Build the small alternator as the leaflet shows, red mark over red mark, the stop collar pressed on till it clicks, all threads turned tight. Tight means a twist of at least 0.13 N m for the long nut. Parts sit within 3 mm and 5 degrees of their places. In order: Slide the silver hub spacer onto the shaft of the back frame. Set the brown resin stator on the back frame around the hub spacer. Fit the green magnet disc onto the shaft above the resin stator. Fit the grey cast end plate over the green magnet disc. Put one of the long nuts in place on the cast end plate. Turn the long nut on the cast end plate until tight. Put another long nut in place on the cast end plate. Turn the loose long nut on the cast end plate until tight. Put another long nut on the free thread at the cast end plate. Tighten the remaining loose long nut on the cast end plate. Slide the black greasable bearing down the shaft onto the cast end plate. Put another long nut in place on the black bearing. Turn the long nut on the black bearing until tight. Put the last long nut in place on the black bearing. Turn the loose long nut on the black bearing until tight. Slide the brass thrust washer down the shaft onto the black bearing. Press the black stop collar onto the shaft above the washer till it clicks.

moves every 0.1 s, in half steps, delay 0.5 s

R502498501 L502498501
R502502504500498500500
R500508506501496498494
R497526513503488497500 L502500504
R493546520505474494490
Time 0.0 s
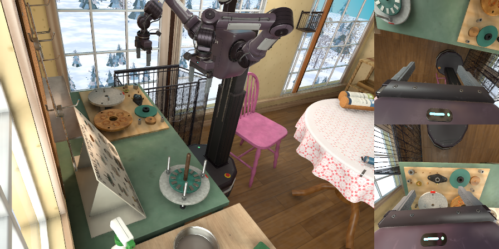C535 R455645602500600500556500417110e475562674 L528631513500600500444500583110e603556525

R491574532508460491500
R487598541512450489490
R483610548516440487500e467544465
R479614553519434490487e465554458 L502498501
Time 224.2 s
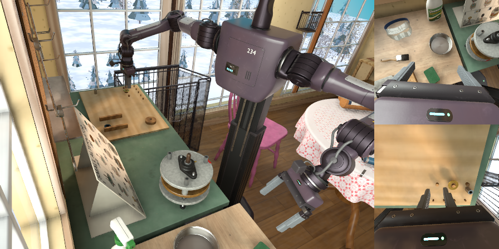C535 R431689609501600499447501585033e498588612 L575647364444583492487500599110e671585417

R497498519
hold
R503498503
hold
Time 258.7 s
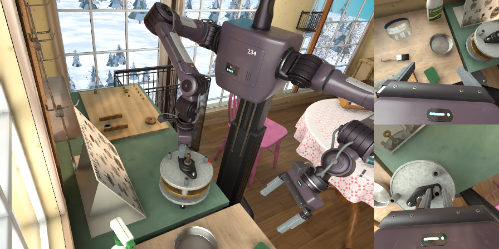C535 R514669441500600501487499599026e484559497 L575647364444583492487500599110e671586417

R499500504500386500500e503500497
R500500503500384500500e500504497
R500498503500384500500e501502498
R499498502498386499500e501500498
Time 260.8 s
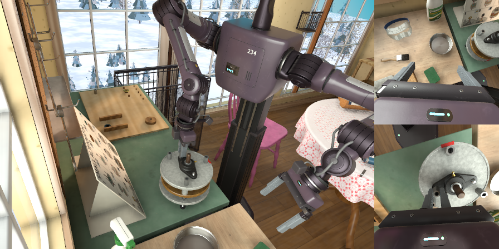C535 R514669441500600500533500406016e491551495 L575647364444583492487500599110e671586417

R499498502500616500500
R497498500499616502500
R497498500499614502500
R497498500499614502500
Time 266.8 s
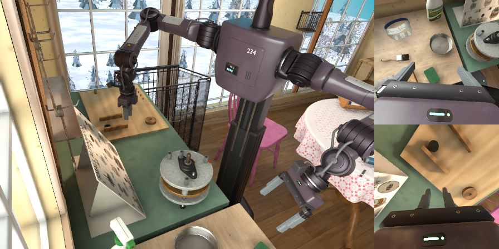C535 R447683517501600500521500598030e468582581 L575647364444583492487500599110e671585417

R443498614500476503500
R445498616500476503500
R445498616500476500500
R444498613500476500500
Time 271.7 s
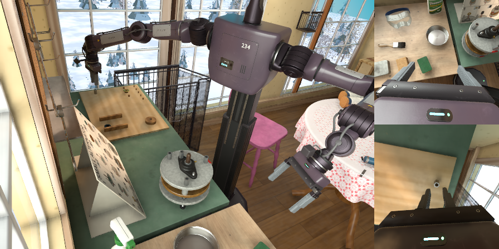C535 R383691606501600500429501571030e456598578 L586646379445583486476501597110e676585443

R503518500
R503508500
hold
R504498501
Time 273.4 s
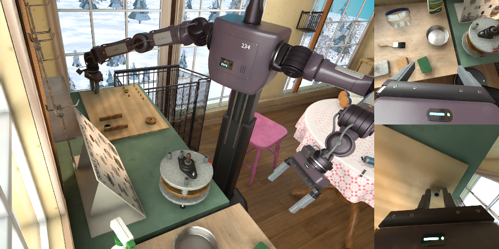C535 R383703605500600500418500557025e459609577 L586647379446583486476501597110e676585443

hold
R502492501
R502486501
R504474498
R511464491499496502500
R523458475499490502500
R542458457501484498500
R560468435501476496500
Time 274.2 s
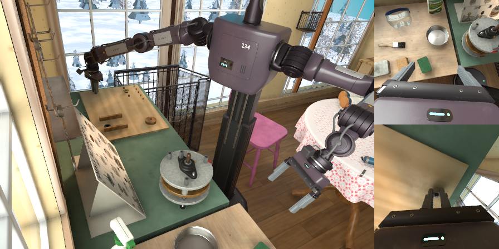C535 R383702605500600500418500557016e459609577 L586647379446583486476501597110e676585443

R569478417500470497500
R574486406500464500500
R576490400500462500500
R579492397500462500500
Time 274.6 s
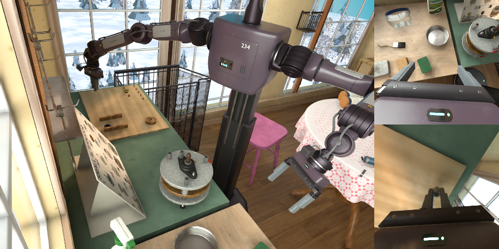C535 R384696603499600500416499554016e456596580 L586647379446583486476501597110e676585443

R580494395498462499500
R581496398498462499500
R582496399498462499500
R581496401498462499500
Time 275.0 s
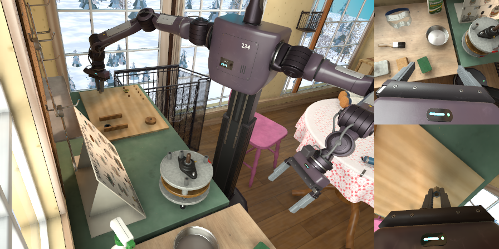C535 R398691586500600500406499535016e463586597 L586647379445583486476501597110e676585443

R579496399500464500500
R581496398500464500500
R581496398498462499500
R579496399498462499500
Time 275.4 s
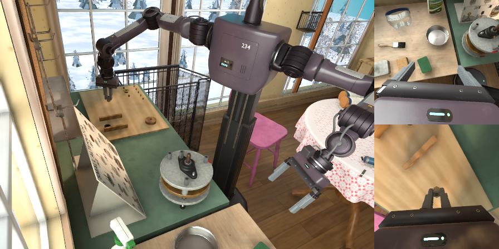C535 R415690563500600500400500506016e467585602 L586647379446583486476500597110e676585443

R579494399500462500500
R580488402500462500500
R578480404498464499500
R575470404498464499500
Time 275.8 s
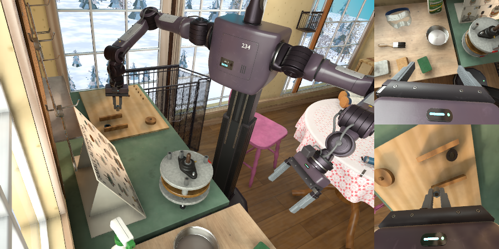C535 R433689541499600500403499477016e464585598 L587647379446583486476500597110e676585443

R574462406500464500500e473490404
R573454407500464500500e480482397
R573450410500466500500e488482393
R574448408500466500500e497470388
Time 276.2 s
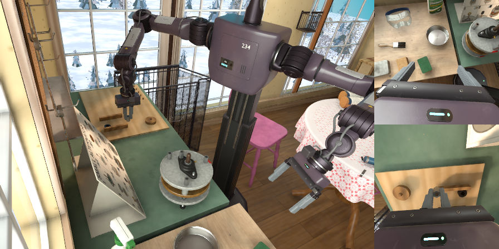C535 R450688518499600500413500450016e457586584 L587647379446583486476500597110e676585443

R574446408500464500500e508444381
R572446409501464498500e522428380
R572446409501466498500e537430382
R570448410500466500500e543450393
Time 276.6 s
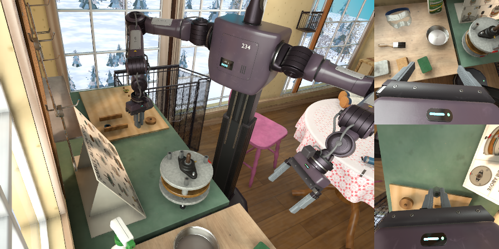C535 R466680497500600500430500428016e451584564 L587647379445583486476500597110e676586443

R570448410498466499500e555446403
R572448411498466499500e564450408
R570446410497464500500e571462413
R572450409498464499500
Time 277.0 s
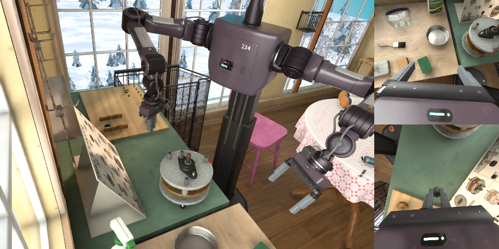C535 R482669476500600500452500412016e453574539 L587647379445583486476500597110e676586443

R573454410500466500500
R573464410500466500500
R571478413498466499500e606482430
R563500422498468499500e603494440
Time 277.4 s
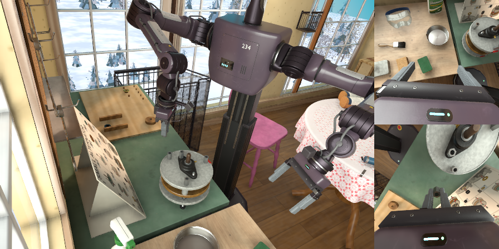C535 R498658456500600501476501403016e465561517 L587647379445583486476500597110e676586443

R548518436497474500500
R532540459497484500500
R515554479497492500500
R505558494498496499500e514548480
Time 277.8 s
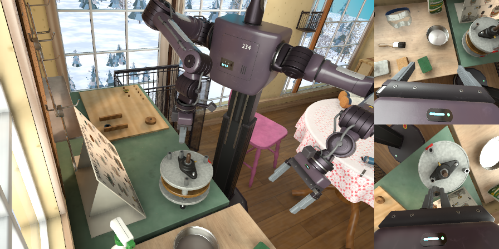C535 R514648435500600501503501400016e484557499 L587647378445583486476500597110e676586443

R502552501
R499540504
R499528504
R499516504
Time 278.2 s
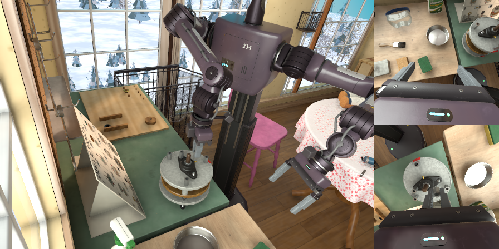C535 R526652420500600501523501403016e502558489 L587647378445583486476500597110e676585443

R499506504
R499502504
hold
hold
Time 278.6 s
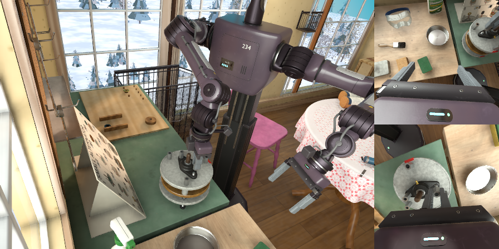C535 R527663419501600500524500403016e503566486 L587647379445583486476500597110e676586443

L499498504
hold
hold
R499498507
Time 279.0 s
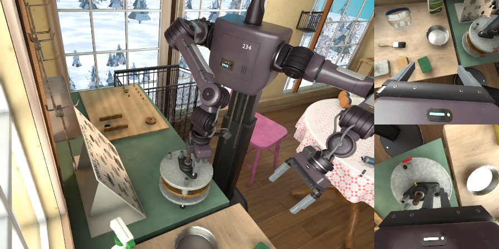C535 R527666419501600500524500403016e503568486 L587647379445583486476500597110e676586443

R496498507
R496498507
hold
hold
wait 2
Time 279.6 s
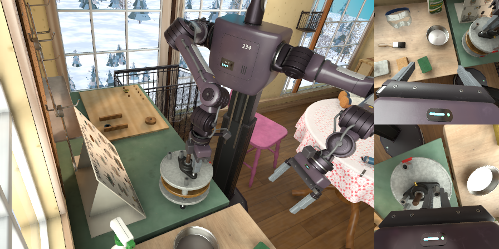C535 R527666419501600500524500403016e503568486 L587647379445583486476500597110e676586443

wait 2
R497500503
R497502503
R499506504
R499508504
R499508504
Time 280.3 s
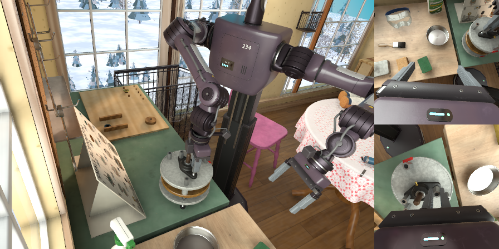C535 R526666419501600500524500403016e502567486 L587647379445583486476500597110e676586443

R499510504
R499508504
R499498504
hold
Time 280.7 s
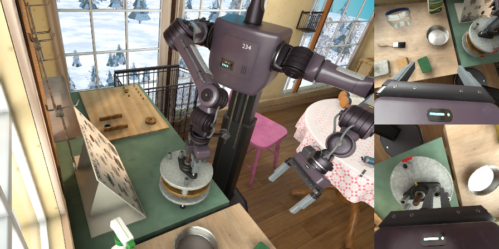C535 R526667419501600500524500403016e502568486 L587647379445583486476500597110e676586443

hold
hold
hold
hold
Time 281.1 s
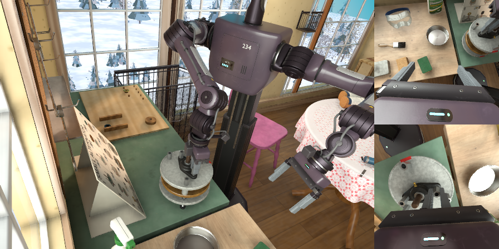C535 R526669419501600500524500403016e502569486 L587647379445583486476500597110e676586443

R499498504500508500500
R499498504500548500500
R499498504500592500500
R499498504500610500500
R499498504500614500500
R499498504500614500500
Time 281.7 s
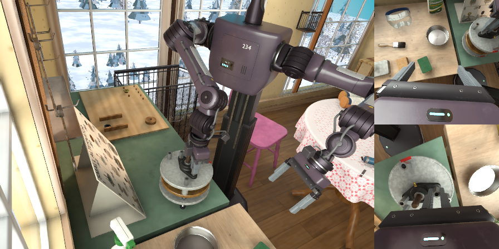C535 R526669419501600500524500403016e502569486 L587647379445583486476500597110e676586443

R499498504500614500500e503518497
R499498504500614500500e508504496
R499498504500614500500e511498496
R499498504500614500500e508502496
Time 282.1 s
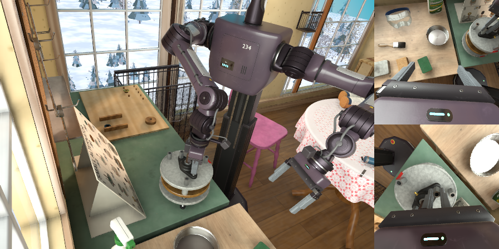C535 R526669419500600500468500405016e500574486 L587647379445583486476500597110e676586443

R499498504500616500500e508504496
R498498506500616500500e511502496
R498498506500614500500e511502496
R498498506500614500500e508506496
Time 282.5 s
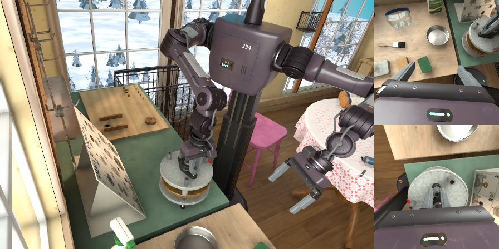C535 R526669419500600500407500464016e499577486 L587647379445583486476500597110e676586443

R498498506500614500500e508504496
R498498506500614500500e511498496
R498498506500614500500e511502496
R498498506500616500500e508508496
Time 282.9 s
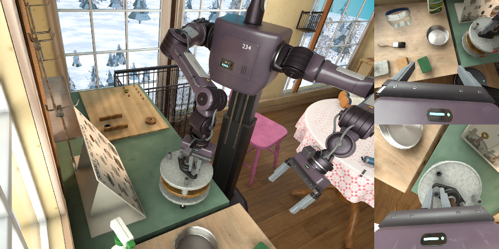C535 R526669419500600500413500548016e499577486 L587647379445583486476500597110e676586443

R498498506500616500500e508506496
R498498506500614500500e511498496
R499498504500614500500e508500496
R500498506500616500500e508506496
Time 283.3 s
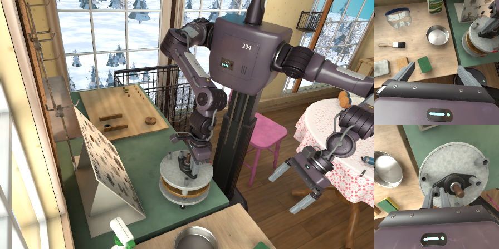C535 R526669419500600500480500598016e499577486 L587647379445583486476500597110e676586443

R500498506500614500500e508506496
R500498506500614500500e508502496
R500498506500608500510
R499498504500568500500
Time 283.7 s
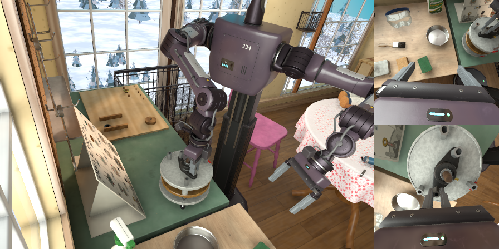C535 R526669419500600500562500578016e499577486 L587647379445583486476500597110e676586443

hold
hold
hold
hold
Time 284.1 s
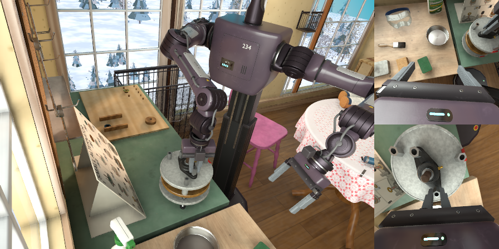C535 R526669419500600500600500502016e499577486 L587647379445583486476500597110e676585443

hold
hold
R500498506
R500498506500492500500
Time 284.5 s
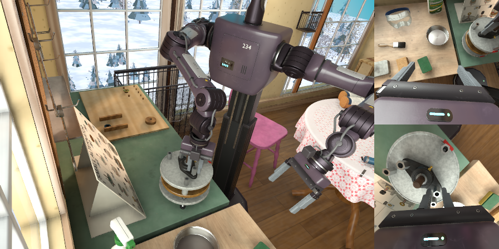C535 R526669419500600500596500472026e499579486 L587647379445583486476500597110e676585443

R499498504500452500500e514484496
R500498503500408500500
R500498503500390500500
R500498503498386499500
R499498504498386499500e517470499
R499498504500386500500
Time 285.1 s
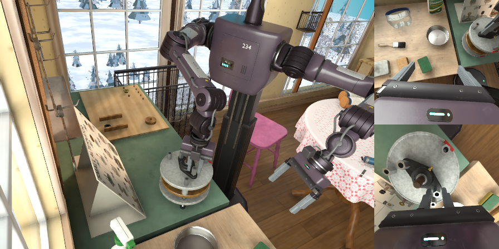C535 R526669419500600501597500475026e499579486 L587647379445583486476500597110e676585443

R500498506500386500500e511498496
R500500506498386499500e503510497
R499500504498386499500e505506497
R497498503500386500500e508504496
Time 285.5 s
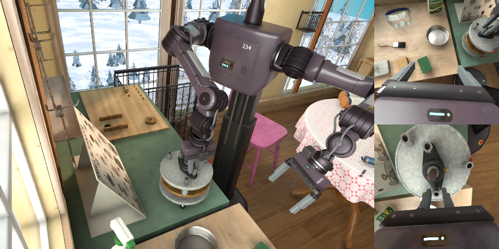C535 R526669419500600500587500550026e501573485 L587647379445583486476500597110e676586443

R499498504500386500500e508504496
R502500504500384500500e507502498
R500498503500384500500e507502498
R499498504500386500500e508504496
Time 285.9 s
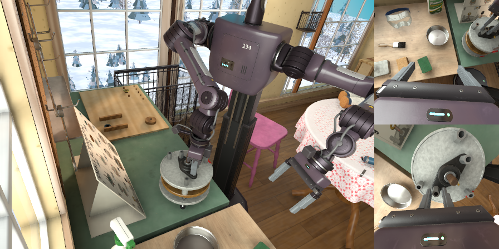C535 R526669419500600500518500598026e502570486 L587647379445583486476500597110e676586443

R499498504500386500500e504506498
R499498504500386500500e504506498
R499498504500386500500e507502498
R500498503498386499500e508502496
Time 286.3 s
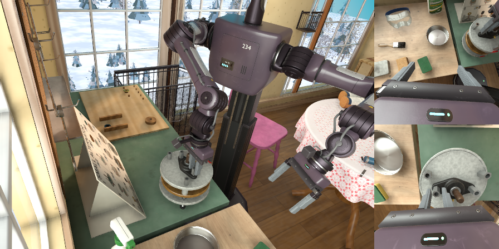C535 R526669419500600501436500577026e502570485 L587647379445583486476500597110e676586443

R500500503498384499500e505506497
R499500504500384500500e505508497
R499498504500386500500e508504496
R499498504500386500500e507500498
